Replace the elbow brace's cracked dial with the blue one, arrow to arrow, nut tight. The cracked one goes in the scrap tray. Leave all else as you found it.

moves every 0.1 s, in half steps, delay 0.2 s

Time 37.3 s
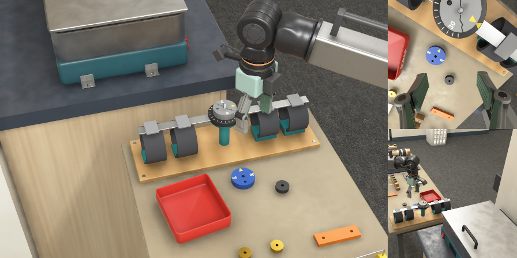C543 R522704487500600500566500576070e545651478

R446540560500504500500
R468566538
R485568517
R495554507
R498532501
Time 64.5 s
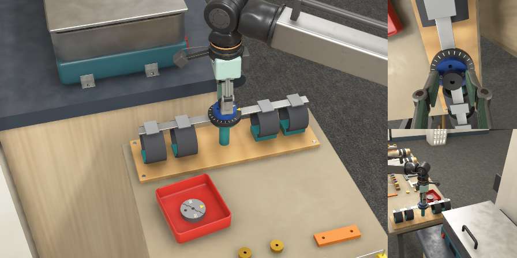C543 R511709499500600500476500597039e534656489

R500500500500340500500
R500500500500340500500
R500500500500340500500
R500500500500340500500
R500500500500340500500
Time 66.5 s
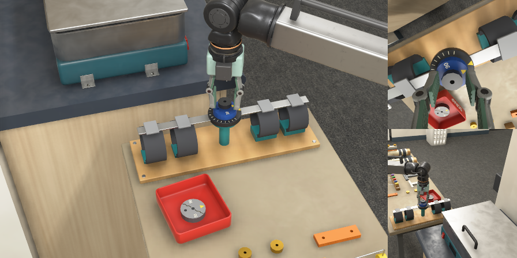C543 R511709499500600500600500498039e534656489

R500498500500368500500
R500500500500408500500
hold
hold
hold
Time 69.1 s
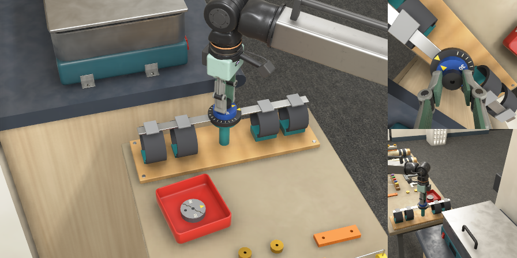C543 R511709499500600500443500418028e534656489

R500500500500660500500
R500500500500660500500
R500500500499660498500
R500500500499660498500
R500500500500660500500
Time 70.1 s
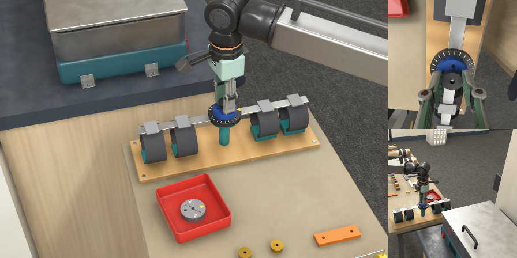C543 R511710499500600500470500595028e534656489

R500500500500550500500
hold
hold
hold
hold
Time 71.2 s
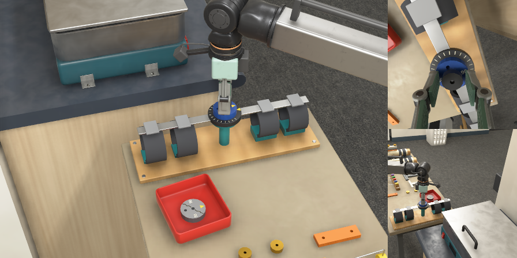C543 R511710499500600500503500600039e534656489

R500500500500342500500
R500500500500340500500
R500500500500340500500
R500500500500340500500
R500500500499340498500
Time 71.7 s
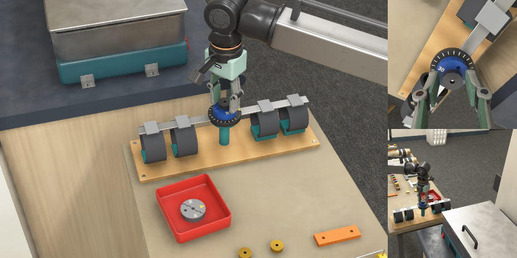C543 R511709499500600500410500544039e534656489

R500500500499340498500
R500500500500340500500
R500500500500340500500
R500500500500340500500
R500500500500340500500
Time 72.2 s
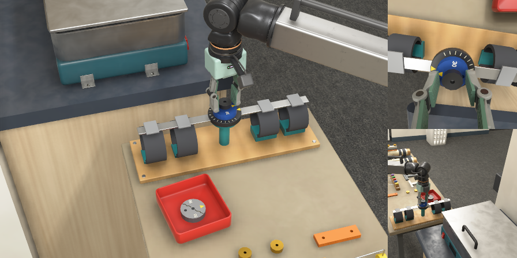C543 R511709499500600500415500447039e534656489

R500500500500340500500
R500500500500340500500
R500500500500340500500
R500500500500340500500
R500500500500340500500
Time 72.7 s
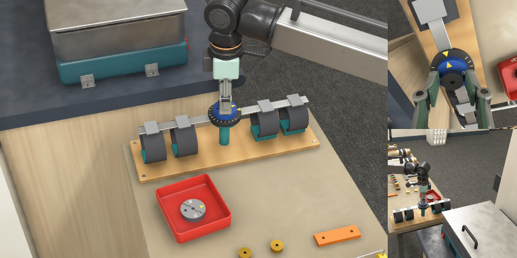C543 R511709499500600500510500401039e534656489

R500500500500340500500
R500500500500340500500
R500500500500340500500
R500500500500340500500
R500500500500342500500
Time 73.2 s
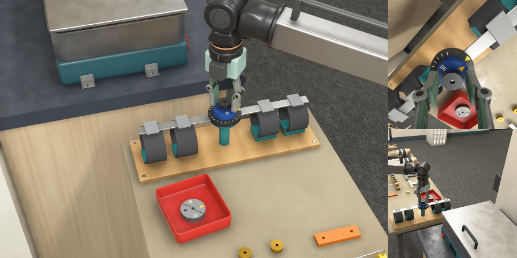C543 R511709499500600500594500466039e534656489

R500500500500352500500
R500500500500368500500
R500500500500408500500
hold
hold
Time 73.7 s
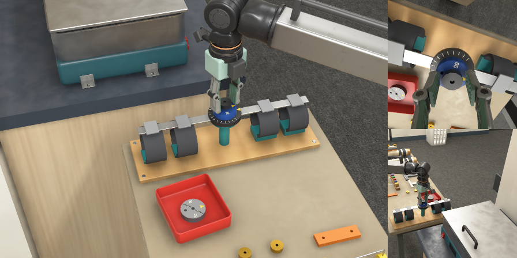C543 R511709499500600500576500565039e534656489

hold
hold
hold
R500500500500514500481
R500500500500534500500
R500500500500576500500
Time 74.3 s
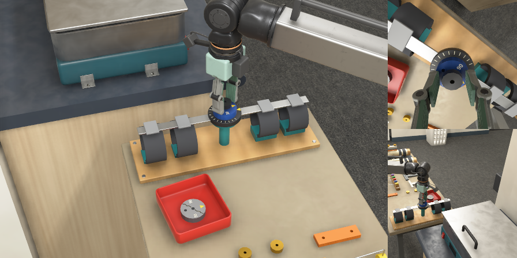C543 R511709499500600500560500580039e534656489

R500500500500614500500
R500500500500642500500
R500500500500654500500
R500500500500658500500
R500500500500660500500
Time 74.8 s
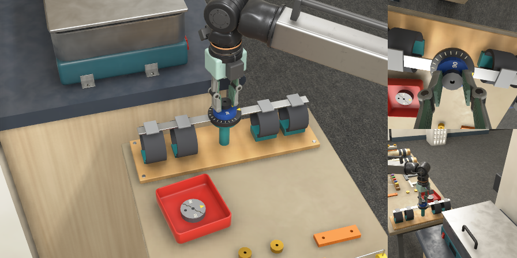C543 R511709499500600500593500538028e534656489

R500500500500660500500
R500500500500660500500
R500500500500660500500
R500500500500660500500
R500500500500660500500
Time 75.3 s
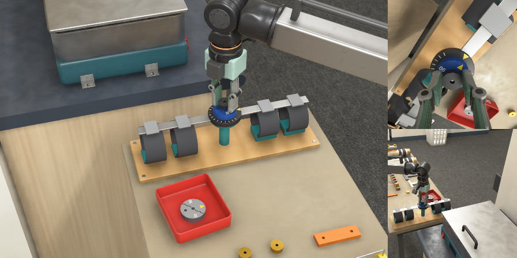C543 R511710499500600500575500434028e534656489

R500500500500660500500
R500500500500660500500
R500500500500660500500
R500500500500660500500
R500500500500660500500
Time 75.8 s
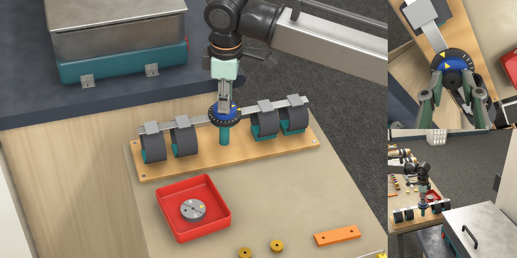C543 R511710499500600500474500404028e534656489

R500500500500660500500
R500500500500660500500
R500500500500660500500
R500500500500660500500
R500500500500662500500
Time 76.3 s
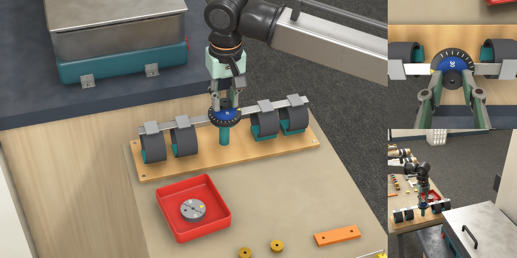C543 R511710499500600500402500481028e534656489

R500500500500662500500
R500500500500660500500
R500500500500658500500
R500500500500648500500
R500500500500632500500
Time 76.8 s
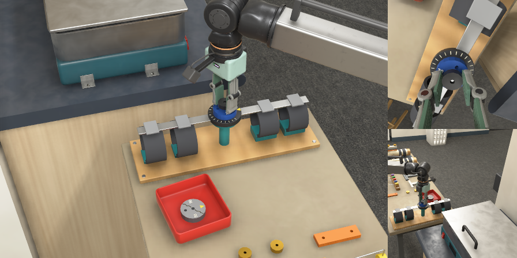C543 R511710499500600500450500586028e534656489

R500500500500592500500
hold
R500500500500520500500
hold
hold
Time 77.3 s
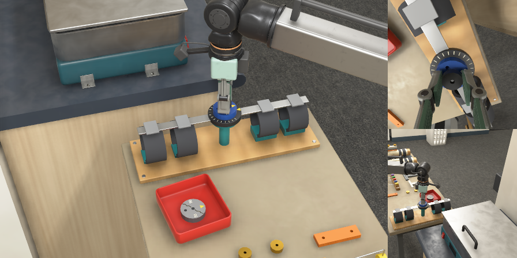C543 R511710499500600500518500598028e534656489

hold
R500500500500486500510
R500500500500466500500
R500500500500424500500
R500500500500386500500
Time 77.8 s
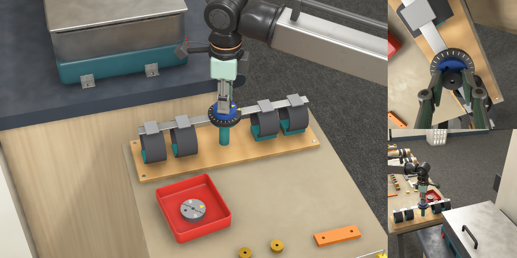C543 R511710499500600500516500599028e534656489

R500500500500358500500
R500500500500346500500
R500500500500342500500
R500500500500340500500
R500500500500340500500
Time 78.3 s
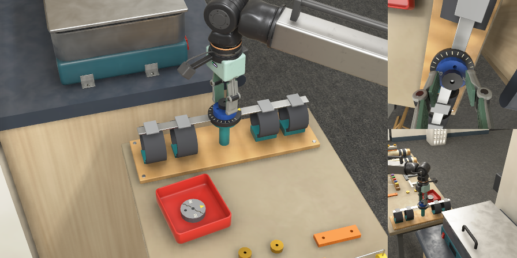C543 R511710499500600500438500578039e534656489

R500500500500340500500
R500500500500340500500
R500500500500340500500
R500500500500340500500
R500500500500340500500
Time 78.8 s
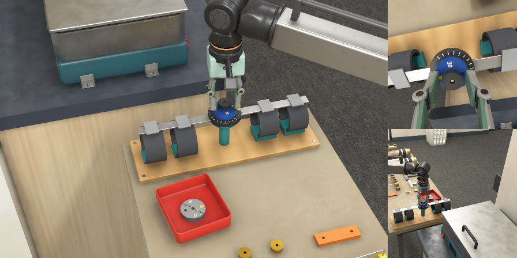C543 R511710499500600500402500478039e534656489

R500500500500340500500
R500500500500340500500
R500500500500340500500
R500500500500340500500
R500500500500340500500
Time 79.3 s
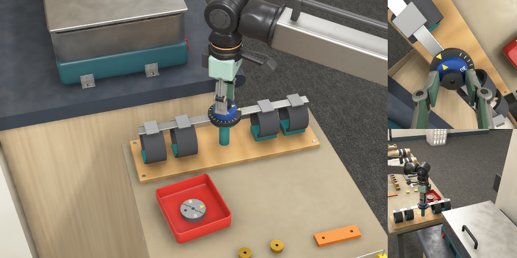C543 R511710499500600500477500403039e534656489

R500500500500340500500
R500500500500340500500
R500500500500340500500
R500500500500340500500
R500500500500340500500
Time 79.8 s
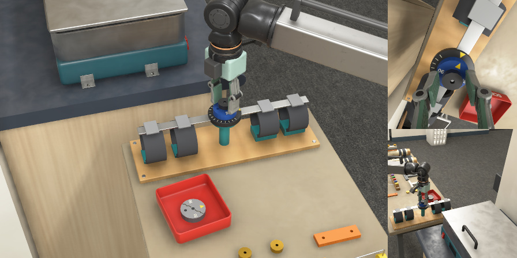C543 R511710499500600500577500437039e534656489

R500500500500340500500
R500500500500342500500
R500500500500350500500
R500500500500368500500
R500500500500408500500
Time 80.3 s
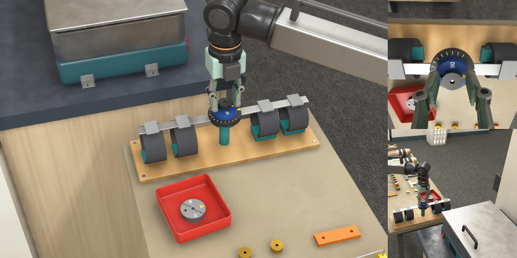C543 R511710499500600500591500541039e534656489

hold
hold
hold
hold
hold
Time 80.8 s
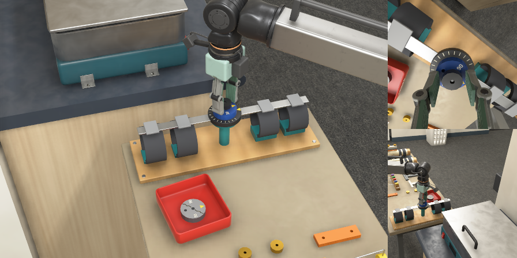C543 R511710499500600500560500580039e533656489

R500500500500514500481
R500500500500534500500
R500500500500576500500
R500500500500614500500
R500500500500642500500
R500500500500654500500
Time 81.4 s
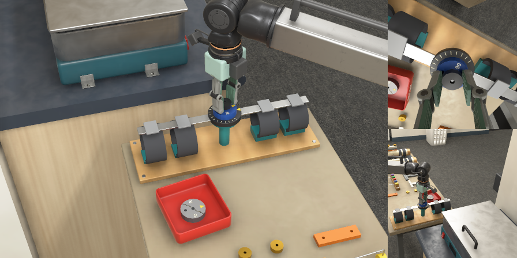C543 R511710499500600500583500556029e533656489

R500500500500658500500
R500500500500660500500
R500500500500660500500
R500500500500660500500
R500500500502660499500
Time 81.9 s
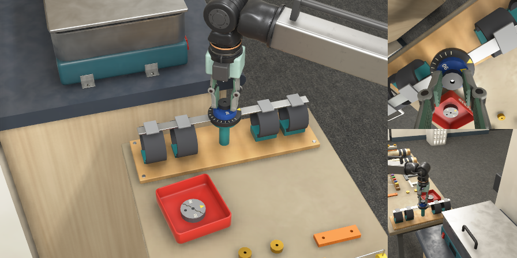C543 R511710499500600500593500462029e534656489

R500500500502660499500
R500500500502660499500
R500500500500660500500
R500500500500660500500
R500500500500660500500
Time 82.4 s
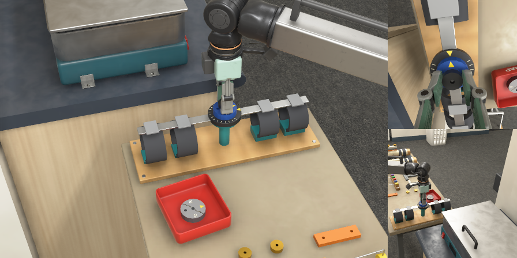C543 R511710499500600500507500400029e534656489

R500500500502660499500
R500500500502660499500
R500500500502660499500
R500500500500660500500
R500500500500662500500
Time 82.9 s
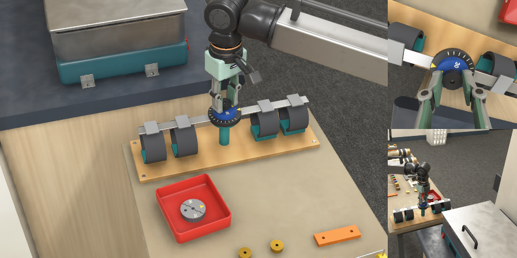C543 R511710499500600500413500450029e534656489

R500500500500662500500
R500500500499660498500
R500500500499660498500
R500500500499660498500
R500500500499658498500
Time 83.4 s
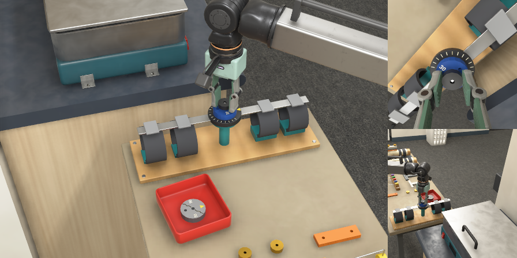C543 R511710499500600500417500556029e534656489

R500500500499650498500
R500500500499632498500
R500500500500592500500
R500500500500550500500
hold
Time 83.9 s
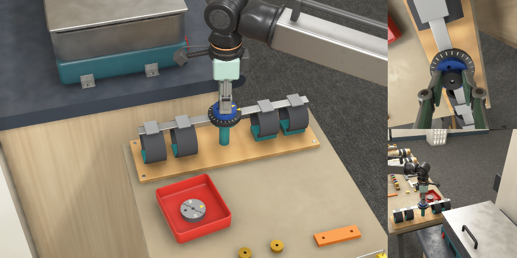C543 R511710499500600500505500600029e534656489

hold
hold
hold
R500500500500486500510
R500500500500466500500
R500500500500424500500
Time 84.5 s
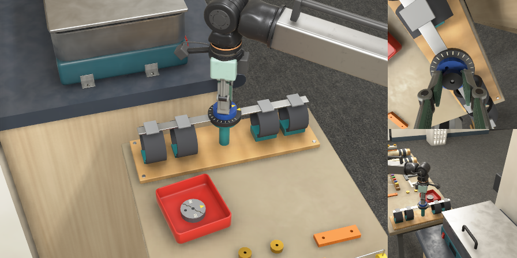C543 R511710499500600500519500598029e534656489

R500500500500386500500
R500498500500358500500
R500500500500346500500
R500500500500342500500
R500500500500340500500
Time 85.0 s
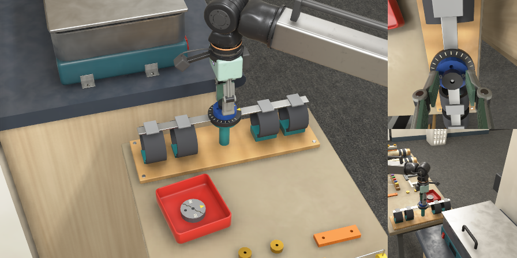C543 R511710499500600500466500594039e534656489

R500500500500340500500
R500500500500340500500
R500500500500340500500
R500500500500340500500
R500500500500340500500
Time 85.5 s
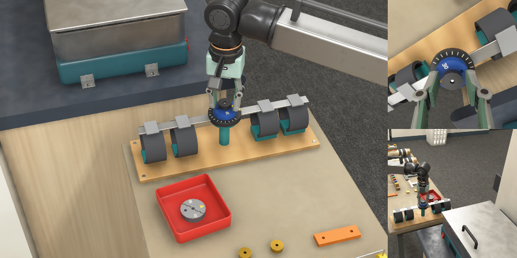C543 R511710499500600500401500511039e534656489

R500500500500340500500
R500500500500340500500
R500500500500344500500
R500500500500360500500
R500500500500382500500
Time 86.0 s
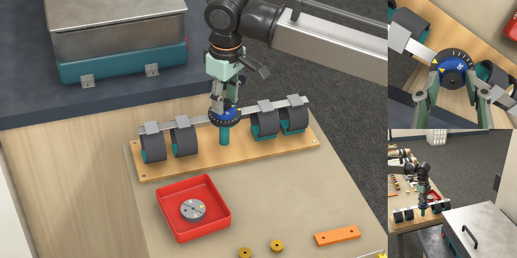C543 R511710499500600500446500416039e534656489

R500500500500422500500
hold
hold
hold
hold
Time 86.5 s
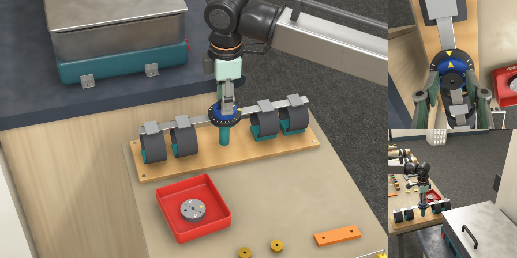C543 R511710499500600500517500402039e534656489

hold
R500500500500514500481
R500500500500532500500
R500500500500562500500
R500500500500588500500
R500500500500604500500
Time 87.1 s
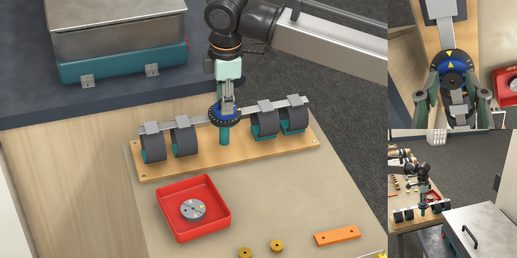C543 R511710499500600500513500401038e534656489

R500500500500612500500
R500500500500616500500
R500500500500616500500
R500500500500616500500
R500500500499616498500
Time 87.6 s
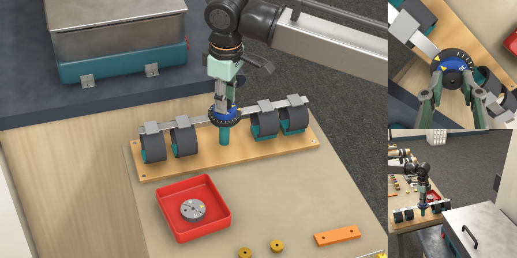C543 R511710499500600500447500415028e534656489

R500500500499616498500
R500500500499616498500
R500500500500616500500
R500500500502616499500
R500500500500618497500
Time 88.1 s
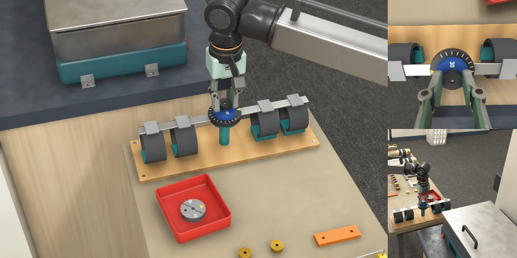C543 R511710499500600500402500480028e534656489

R500500500499618498500
R500500500499618498500
R500500500500614500500
R500500500500474500500
hold
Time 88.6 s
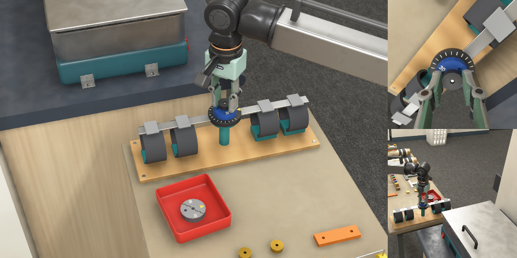C543 R511710499500600500422500563028e534656489

hold
hold
hold
R500500500500510500500
R500500500500528500500
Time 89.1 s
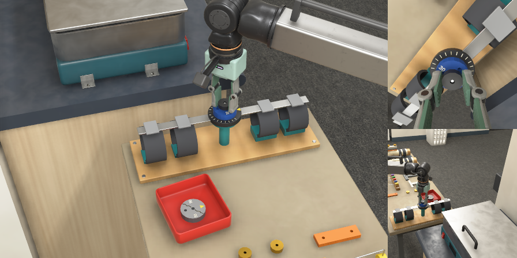C543 R511710499500600500413500550028e534656489

R500500500500540500500
R500500500500542500500
R500498500500532500500
hold
hold
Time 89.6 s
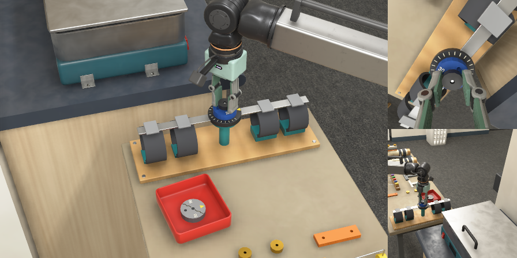C543 R511710499500600500421500561028e534656489

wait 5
R500496500
hold
hold
R500496500500504500520
hold
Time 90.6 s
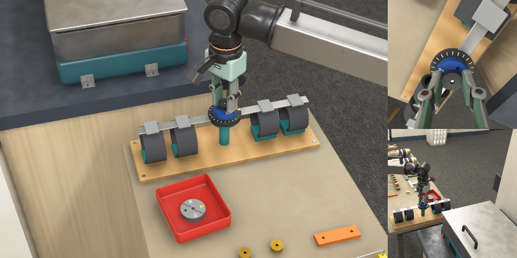C543 R511710499500600500426500567028e534656489

hold
hold
hold
hold
R500492500
R500476500
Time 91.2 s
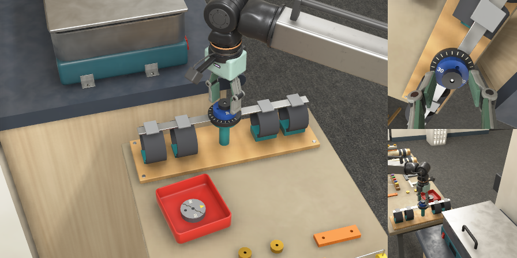C543 R511710499500600500427500568048e534656489

R500450500
R500420500
R500398500
R502386499
R502394499
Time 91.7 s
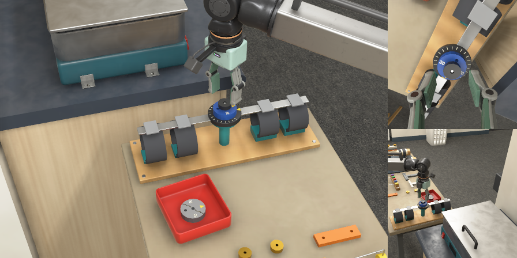C543 R511701499500600500427500568048e534650489

R500414500
R500444500
R500470500
R500488500
hold
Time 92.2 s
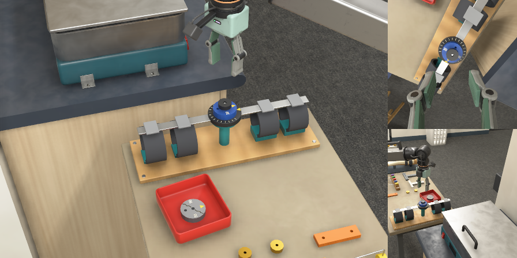C543 R511683499500600500427500568048e533633489

hold
hold
hold
R500502500
hold
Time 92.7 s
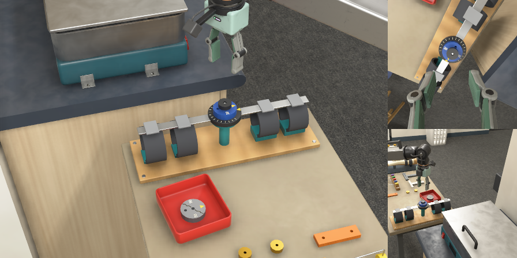C543 R511682499500600500427500568048e533631489

R500502500
hold
hold
hold
hold
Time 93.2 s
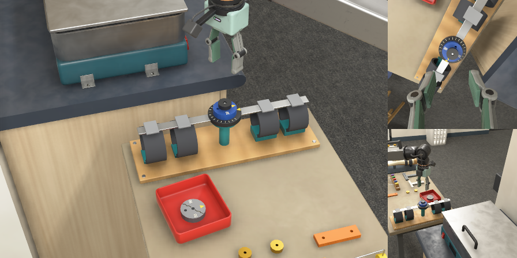C543 R511682499500600500427500568048e533631489

done
